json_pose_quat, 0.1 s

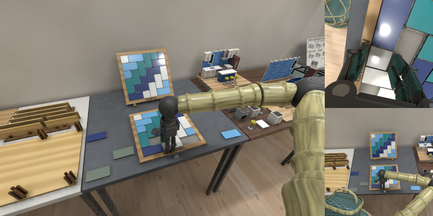R 573 -138 41, 0 0 -100, 99 11 0, 56. Base. Camera 134 -19 631, 76 -16 -63, -21 -98 0
{"arm": {"position": [0.573, -0.138, 0.041], "rotation": [0.001, -0.667, -0.745, 0.000], "gripper": 0.056}, "base": [0.000, 0.000, 0.000]}

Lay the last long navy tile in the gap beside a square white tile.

{"arm": {"position": [0.577, -0.128, 0.053]}}
